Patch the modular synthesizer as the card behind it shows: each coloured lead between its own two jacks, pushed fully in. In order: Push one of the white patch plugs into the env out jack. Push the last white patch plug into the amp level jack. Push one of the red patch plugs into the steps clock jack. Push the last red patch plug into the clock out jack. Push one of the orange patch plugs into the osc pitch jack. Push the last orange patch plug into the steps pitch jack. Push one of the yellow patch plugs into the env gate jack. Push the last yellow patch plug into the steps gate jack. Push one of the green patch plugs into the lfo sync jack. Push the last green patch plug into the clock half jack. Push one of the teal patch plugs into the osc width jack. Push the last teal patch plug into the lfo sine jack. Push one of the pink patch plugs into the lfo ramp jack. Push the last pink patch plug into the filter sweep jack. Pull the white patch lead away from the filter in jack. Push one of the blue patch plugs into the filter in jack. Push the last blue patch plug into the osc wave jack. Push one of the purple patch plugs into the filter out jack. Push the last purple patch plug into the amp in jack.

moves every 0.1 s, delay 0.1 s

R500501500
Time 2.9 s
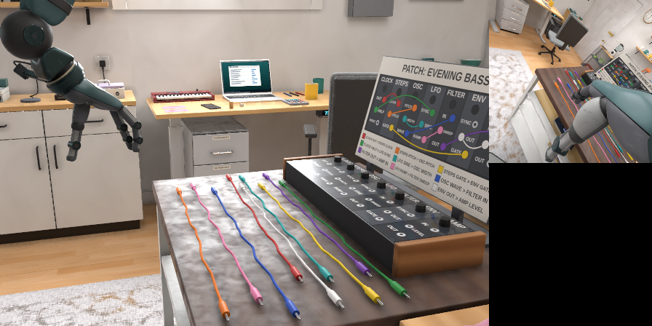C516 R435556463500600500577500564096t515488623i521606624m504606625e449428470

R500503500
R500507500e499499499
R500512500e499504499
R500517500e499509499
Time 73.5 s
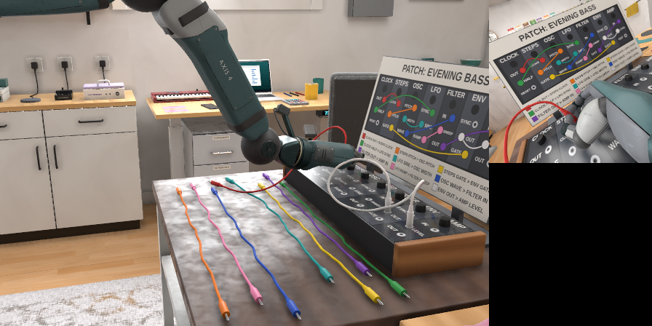C516 R555572504541537583590500456000t517537606i519555609m507545562e462485451

Rm500500501
hold
hold
R501503502506502502500
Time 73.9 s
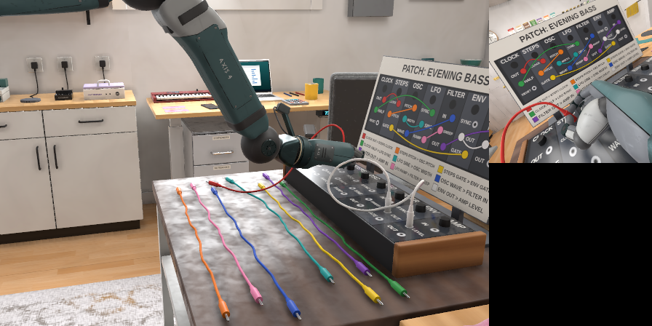C516 R555572504541537583590500456000t517536606i520555609m507545562e461485451

R503504504511503503500
R504504506514503503500
R504504505514503503500
R502505503509502502500
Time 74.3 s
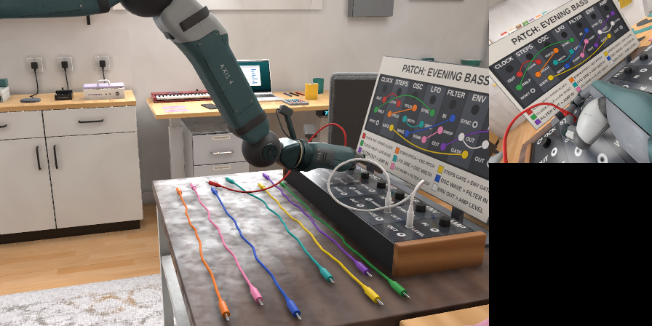C516 R556572506543528586588509453000t516537606i520555609m507546562e462488452

R501505500
R500505499
R500505499
Rt502510494i501491494
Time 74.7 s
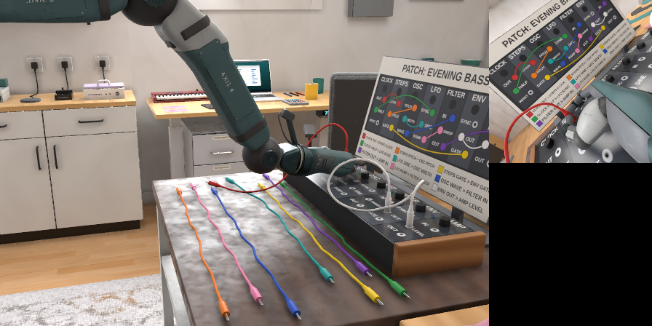C516 R557574506544522587587514453000t517536606i520555609m507546562e462491452

R499505498t502512493i501489493
R498505498t502514491i502487491
R498504497499500500500t502516490i502485490
R498504497494499499500t502518489i501484489
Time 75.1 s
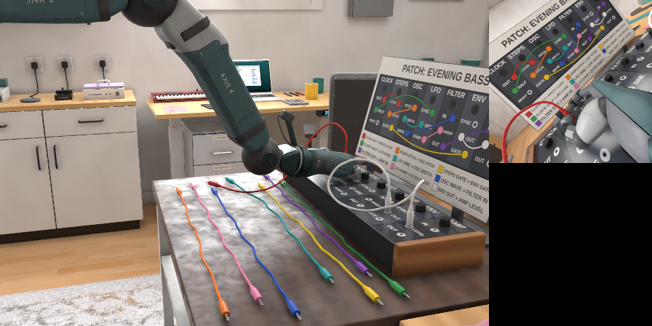C516 R556574506544522587587514453000t518536606i521555608m507546562e462491452

R497505497489498498500t502519488i503482487
R496505496487497498500
R497505496487497498500i504482486
R498505496491498499500
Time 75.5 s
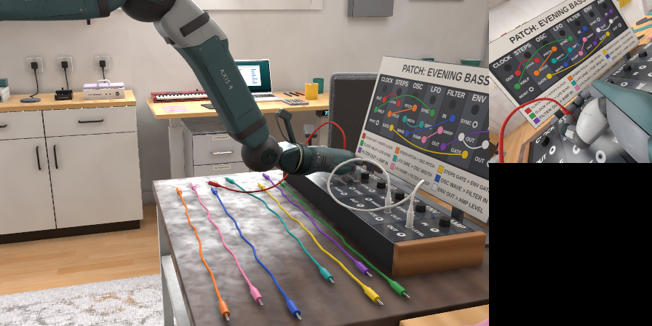C516 R556574505542531585589505454000t518536606i519555609m507546562e462489452

R498505497495499499500
hold
hold
R499505498499500501500
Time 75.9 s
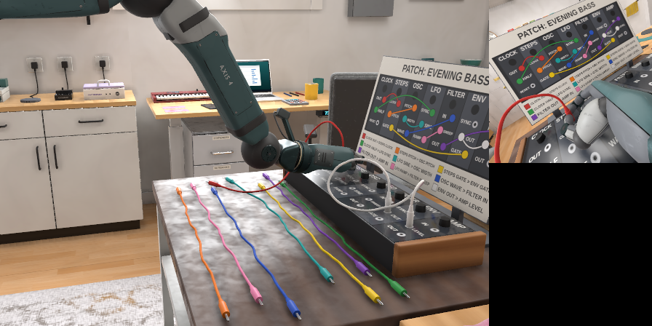C516 R555574505541536583590500456000t518536606i519555609m507546562e462488452

hold
hold
hold
hold
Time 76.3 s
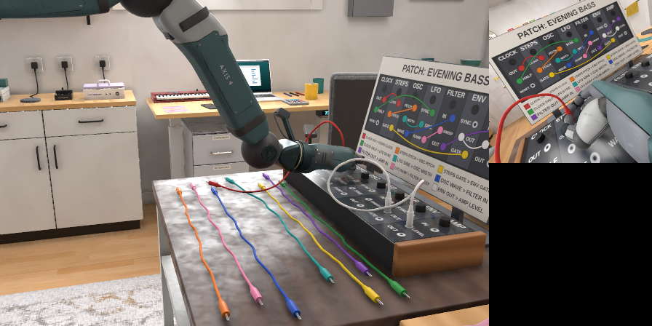C516 R556574505541537583590500456000t518536606i519555609m507546562e462487451

hold
R499504498
R498503498
R498501498
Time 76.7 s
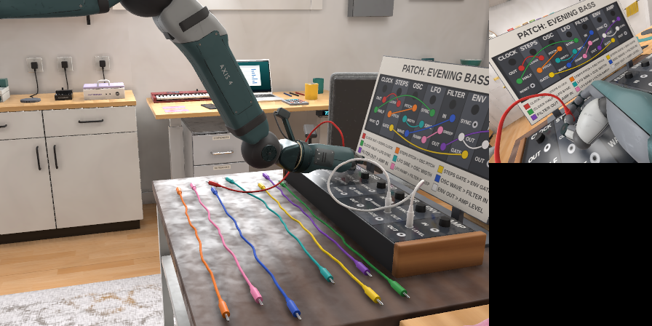C516 R555574504541537583590500456000t518537606i519555609m507546562e462487451

R499498499
R500497499t503517489i503483488
R500497499t503513492i502487491m500500499
R499498500t503509495i502491494
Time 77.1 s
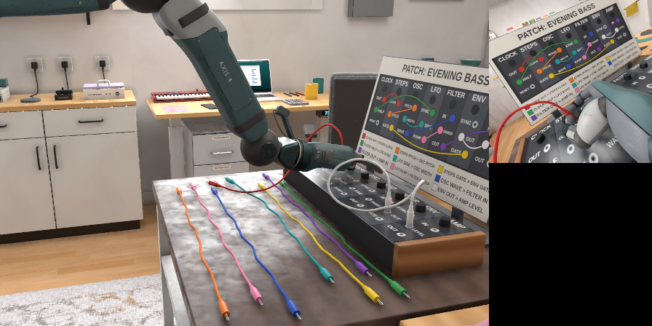C516 R555573504541538583590500456000t516537605i519555608m507546562e462486451

R500498500t503508496i501492495
hold
Rm500500501
hold
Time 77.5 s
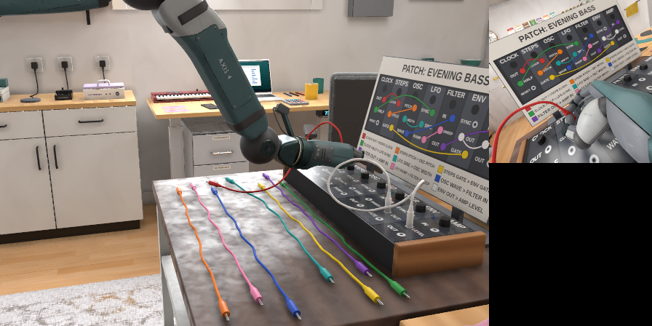C516 R555572504541538583590500456000t517537605i520556609m507546562e462485451

hold
hold
R501502501504501504500
R501502503508503508500
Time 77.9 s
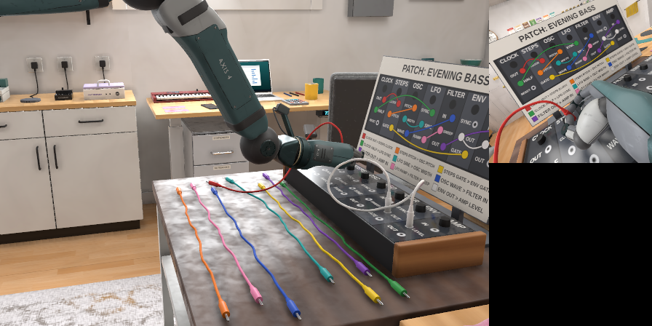C516 R555572504541537583590501455000t517537605i520556609m507546563e462485451

R502502503509504510500
R502502503508504509500
R501502502506503507500
R501501501503502504500
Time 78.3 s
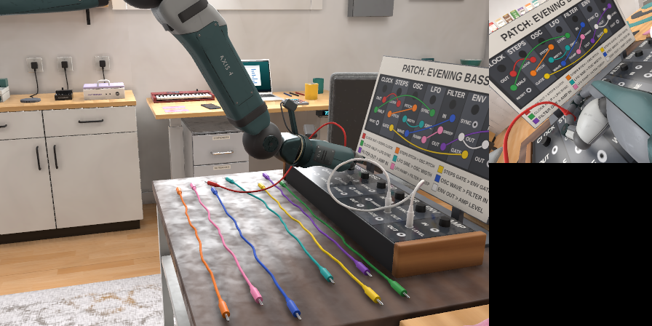C516 R556573505541532585586518452000t517537605i520556609m507546563e461484452

hold
hold
R500501500500500500500
hold
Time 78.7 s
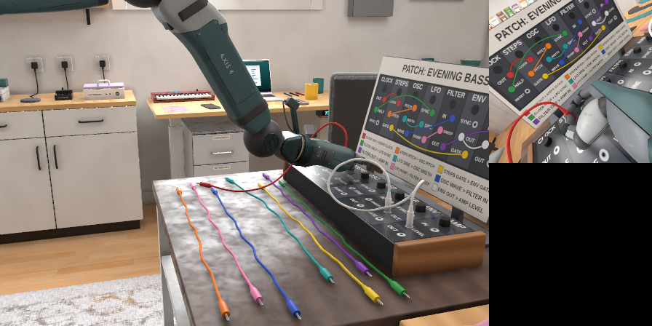C516 R556573505541532585585521452000t517537605i520556609m507546563e461484452

hold
R501502500
R501503501
R501505501
R500506500
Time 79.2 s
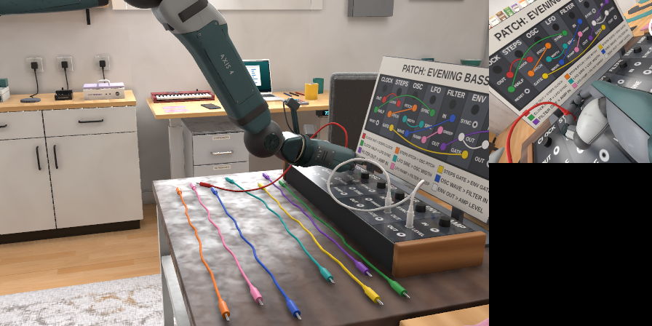C516 R556573505541532585585521451000t517537605i520556609m507546563e461484452

R500506499
R500505500
R499504500
R498504499t502511494i501489493m500499500
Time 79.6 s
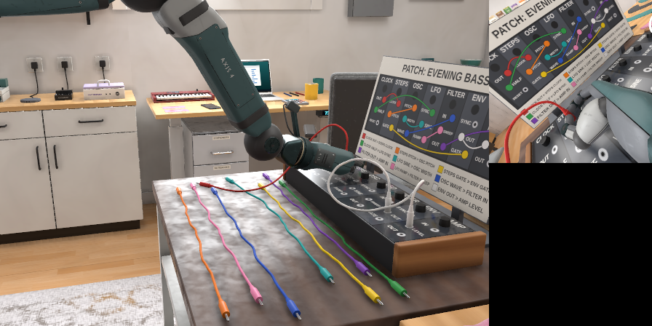C516 R556574505541532585585521452000t518537605i520556609m507546563e461486452

Rt502513493i501487492
R498504499500500500500t503515492i502486491
R498504498496498496500t503516491i502484489
R498505498493496492500t503518489i503482487
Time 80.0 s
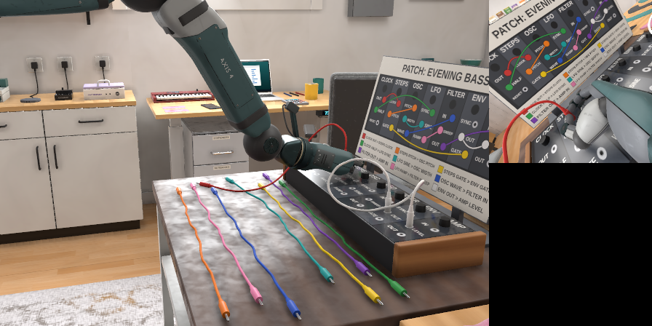C516 R556574505541532585585520452000t518537605i520556609m507545563e461485452

R499504498491496490500t503516491i504484489
R499503498491496491500t503518489i504482487
R499503498493497494500t503519488
R499503499497499497500
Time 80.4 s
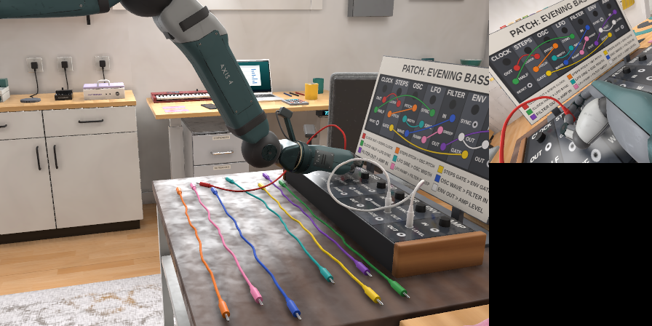C516 R555575505541536584589504455000t518537606i519555609m507545563e462487452

hold
hold
hold
hold
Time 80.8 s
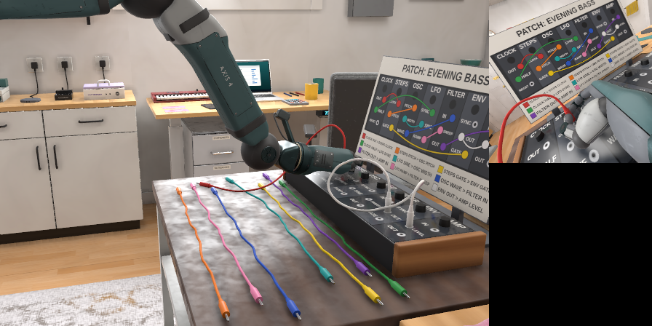C516 R555575505541537583590500456000t519537606i519555609m507545563e462488452

hold
R499504498
R499506498
hold
hold
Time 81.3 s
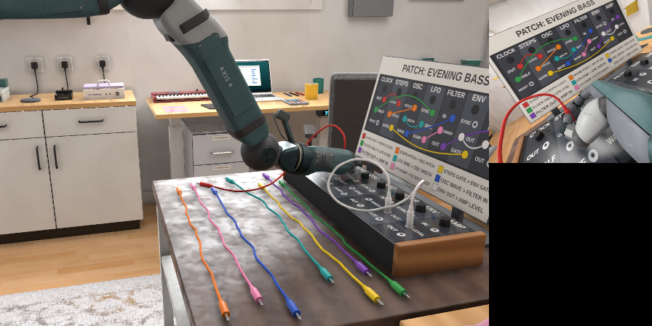C516 R555576504541537583590500456000t520537606i519555609m507545563e462488452

hold
hold
R500503499
hold
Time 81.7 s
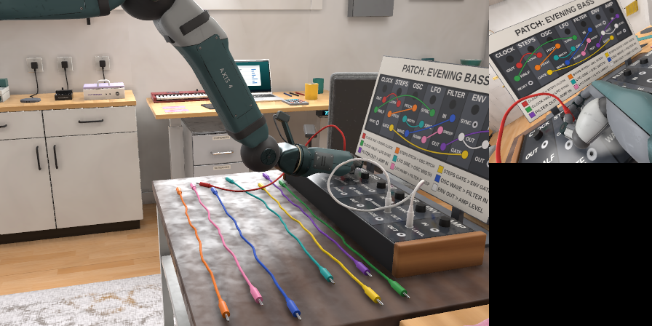C516 R555576504541537583590500456000t520537606i519555609m507545563e462489452

R499504499
R499506499
R499508499
R499509499t500519487i504482486
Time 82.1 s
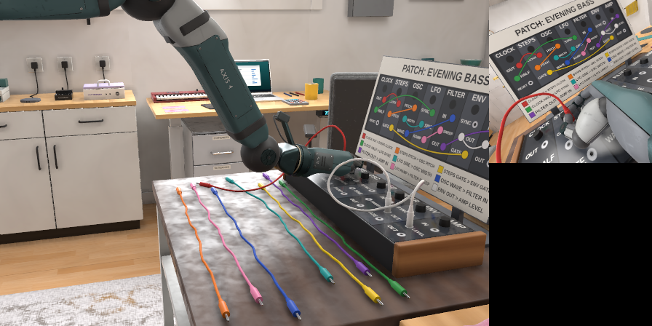C516 R555576504541537583590500456000t520537606i519555609m507545563e462489452

R499509499
R499509499
hold
hold
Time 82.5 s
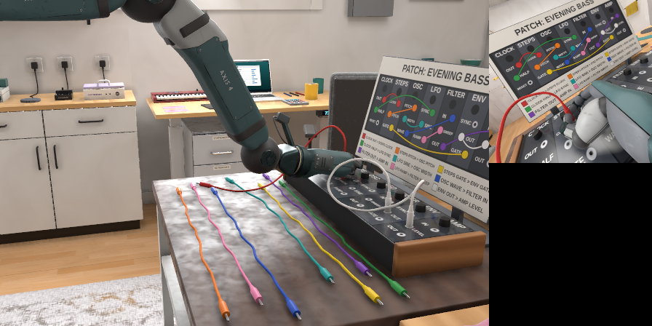C516 R555577504541537583590500456000t520537606i519555608m507545563e462490452

R499505499t499515491i503485490
R499503499t499506497i501494497
R499502499t500499500i500501500
R499502499500500500500t501497500i500503500
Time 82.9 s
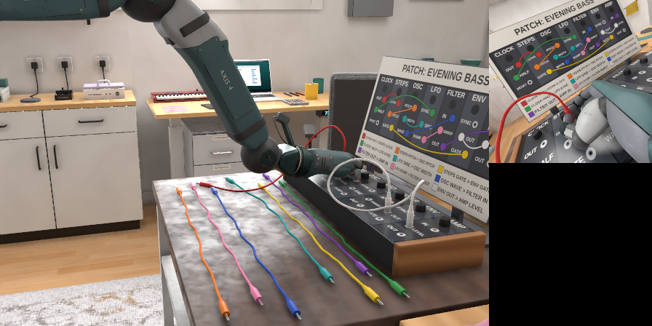C516 R555577504541537583590500456000t520537606i519555608m507545563e462489451

R500498500504501498500t501496501i500504500
R500494500508501496500
R500491500510502495500t500498500
R500491499509501495500t499501499i499502499m500499503
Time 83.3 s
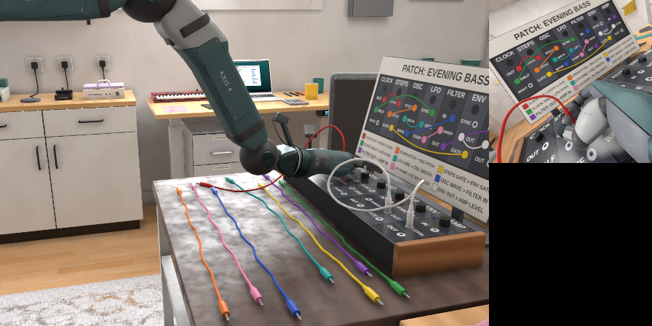C516 R555575504543532585589500455004t520533607i519559608m507545563e462490451

R500493500506501496500t498501499m500499506
R500497500504500498500t498501500
Rm500500506
Rm500500506
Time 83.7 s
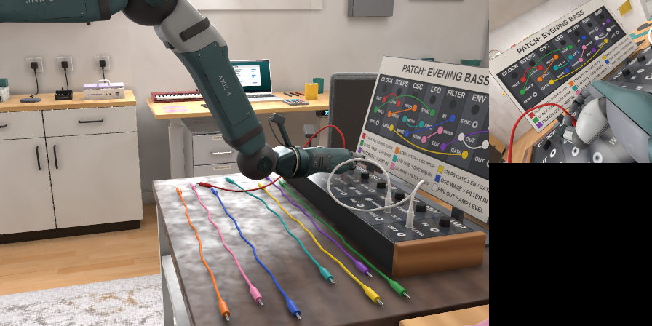C516 R555572504545521586588500453004t519533606i518561608m507544567e462491452

Rt499500500m500500502
Rm500500502
Rm500500502
hold
R501500500t500504500i501495500
hold
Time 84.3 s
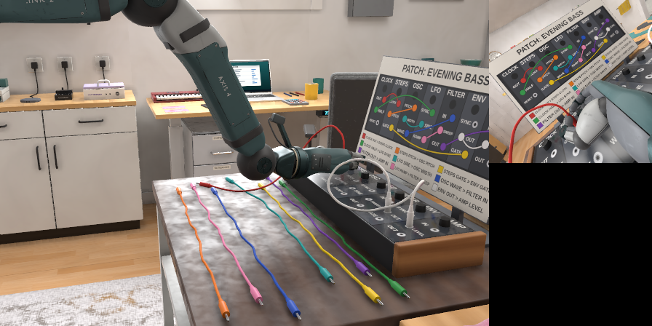C516 R555571504546521587588500453004t518533606i518561608m507543573e462491452

hold
Ri500495500
R500501500500500500500t500497500i500495500
Ri500495500
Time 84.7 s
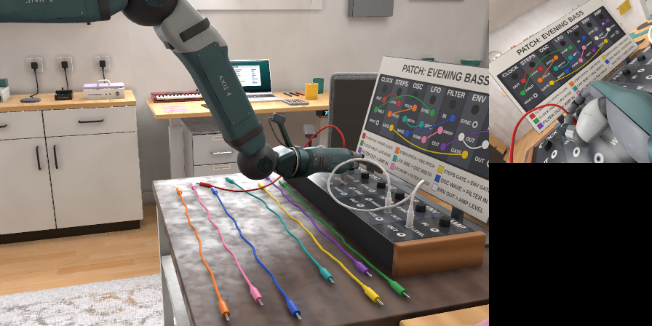C516 R555571504546521587588500453000t518537606i519556608m507543574e462491452

Rt501502498i501497498
Rt501513493i502490492m500500498
Rt503521487i504484486m500500497
Rt503523485i504480484
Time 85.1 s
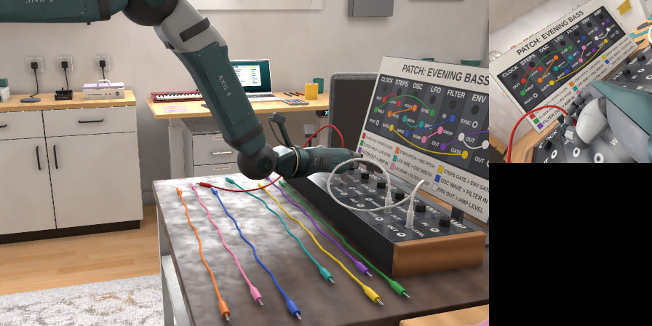C516 R555571504546521587588500453000t518536606i520553608m507543574e462491452

Rt503522486m500500497
Ri504481486m500500497
R500502499m500500497
R500505500t503522486i504480485m500500497
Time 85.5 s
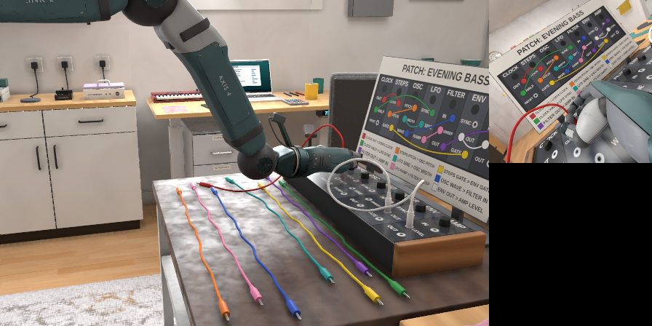C516 R555571504546520587588500453000t518538605i519552607m507544570e462491452

R500507500
R499510499t503522485i505480484m500500497
R499513499
R499514499t503522485m500500497
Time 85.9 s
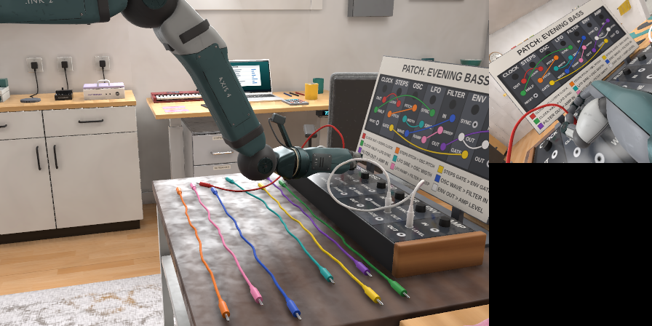C516 R555571504546520587588500453000t518539605i519552608m507544566e462492452

R499516499
R499515500
R499517499i505479483m500501499
R499517499
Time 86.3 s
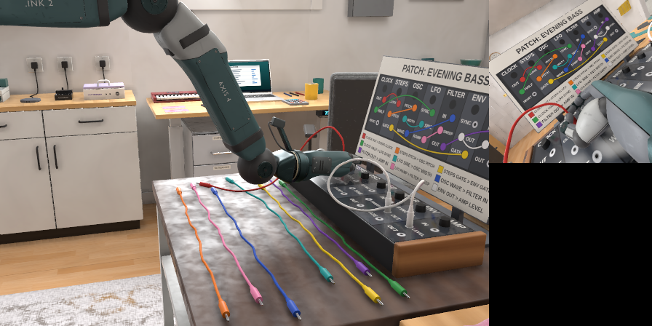C516 R555573504546519587588499453000t519539605i519552608m507544564e463494452

R499517499
hold
hold
R499508500t501520487i504481485
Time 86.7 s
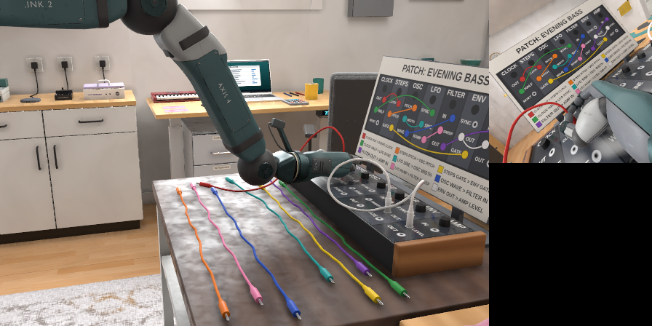C516 R555573504546519587588499453000t520539605i519552608m507545563e463495452

R500501500t499510494i502492493m500499505
R500500500t498498500i499505499m499501507
R500500500t498494501i499509500m499499510
Rt499493501i499510500
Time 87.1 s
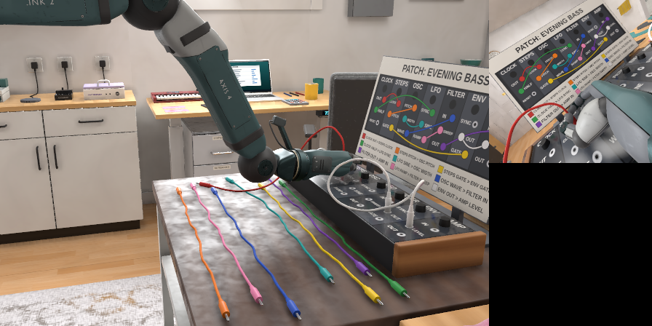C516 R555573504546521587588500453000t519538605i519553607m507544567e462492452

R501500501t498494502i499507501m500499504
R500498501t499498501i499502500m500500502
R500496501
Ri500499500
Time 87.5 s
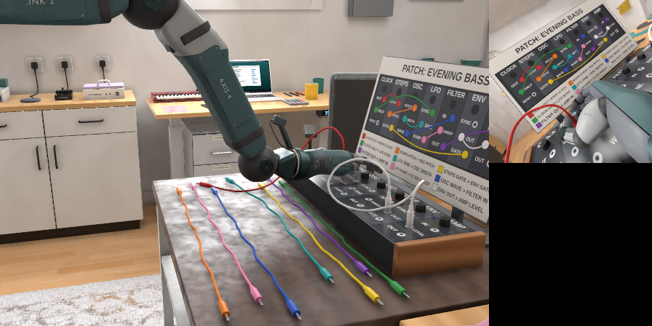C516 R556572504546521587588500453007t517531607i518563608m506543574e462492452

R500500500
hold
hold
R499494499
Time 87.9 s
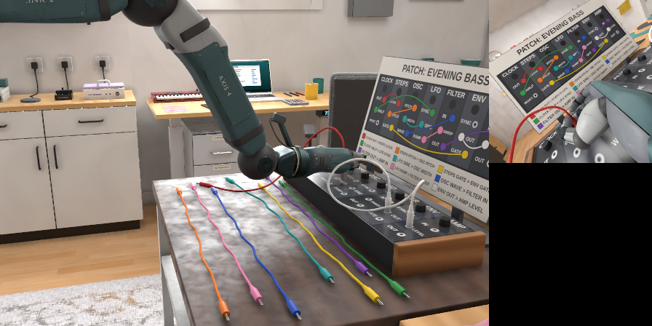C516 R555571504546521587588500453006t517532607i518562608m506543574e462491452

R498486497499500500500
R495478491496500500500t501503499i501497499m500500499
R492474485492500500500t500500499i500499500m500501500
R488475479488500500500t501503499i501497499m500500499
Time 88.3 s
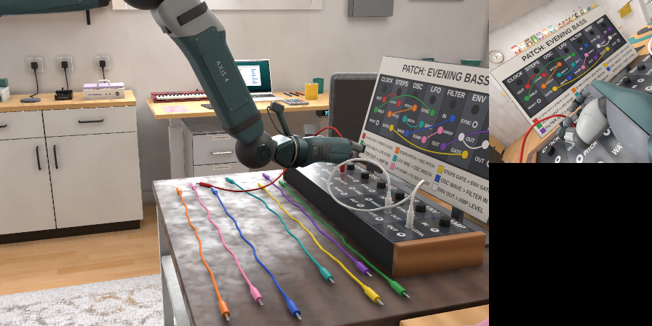C516 R554564502546524586588498453004t517533606i518561607m506543574e462484451

R486479476484500501500t500499500i499501500m500500501
R484485479482498501500i500501500
R484490486481497501500
R484496492481495502500
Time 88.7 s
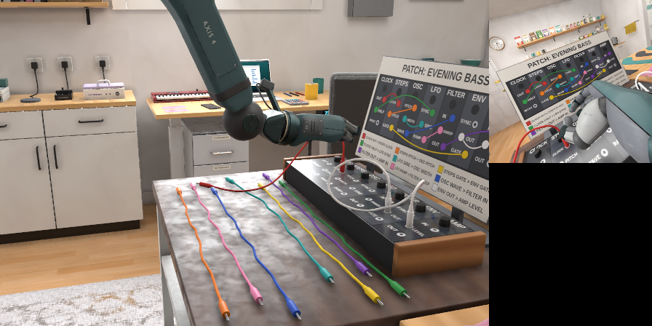C516 R548557492545543578589488456005t518533606i518561607m506543574e458467446

R484498496482494502500
R484499499482493501500
R484500501482492501500
R484502503483492502500
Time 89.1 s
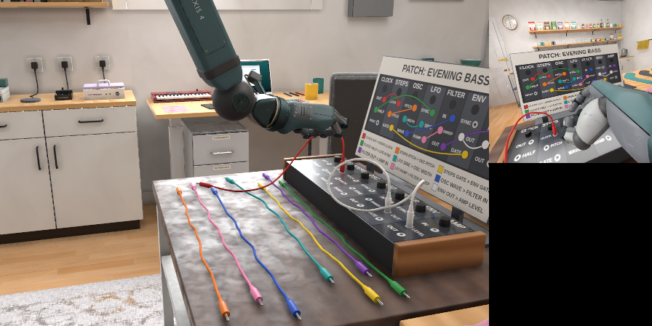C516 R541556490538563568592479468005t517532606i518562607m506543575e454458444

R484503504484491502500
R485503505484491501500
R485503506484490501500
R484503506484489502500
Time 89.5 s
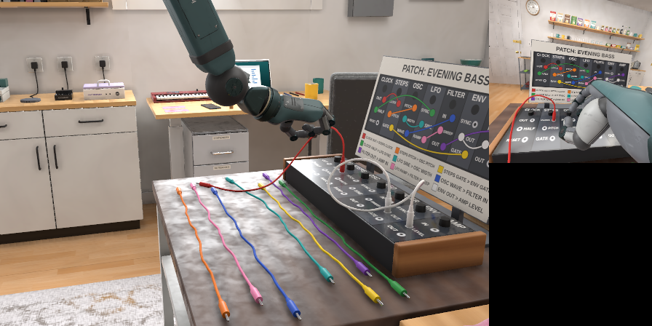C516 R534557491529578555596475485005t517532606i518562607m506543575e450452444

R484503506484489502500
R485504507485489501500
R485505508485488501500
R485506508485488501500
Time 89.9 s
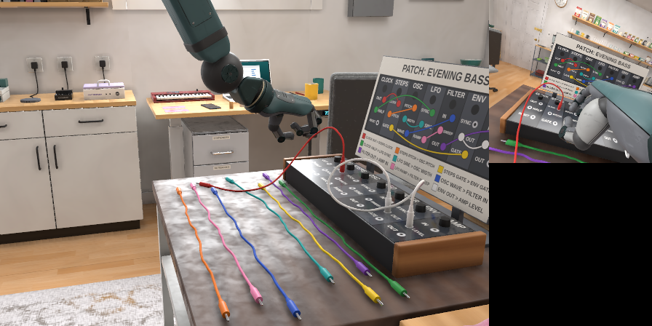C516 R528559492520590540597476506005t517532606i518562607m506543575e446449445

R484506507485488501500
R484506507486488501500
R484506508486487501500
R484507508487487501500
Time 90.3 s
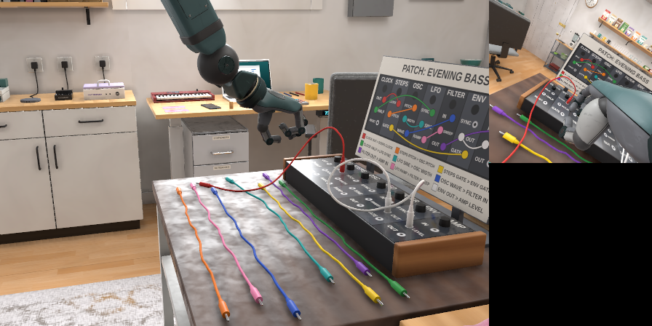C516 R521561494513596523594480528005t517532606i518562607m506543575e444446447

R483508508487487501500
R482509508487486501500
R482510508487486501500
R480512509488486501500
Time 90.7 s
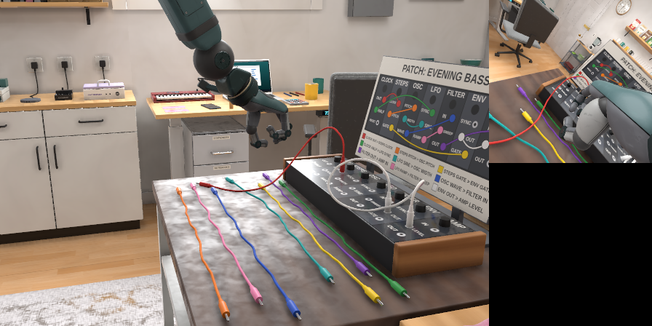C516 R514564497510599507586488550005t517532606i518562607m506543575e442446449

R478515509489485501500
R475521510490486501500
R473526510493488501500
R476527509496492501500
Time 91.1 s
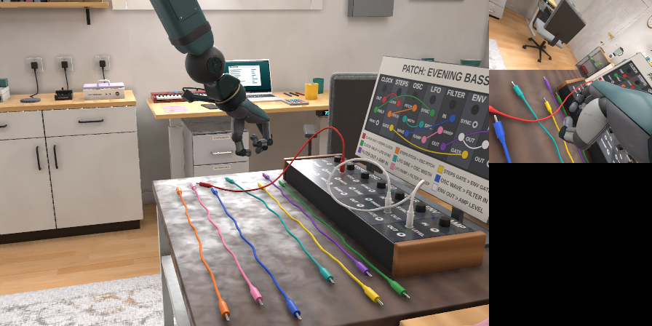C516 R504571500509599493574498567005t517532606i518562607m506543575e441447453

R481523507498495500500
R487517505500497500500
R491512503
R495507502
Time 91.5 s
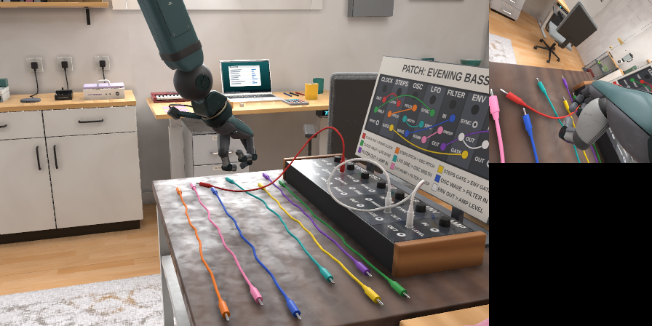C516 R497580502509599491569500572005t517532606i518562607m506543575e441451458

hold
hold
R500501500
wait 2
R494502504t500498500i499502500
R487502509501499501500
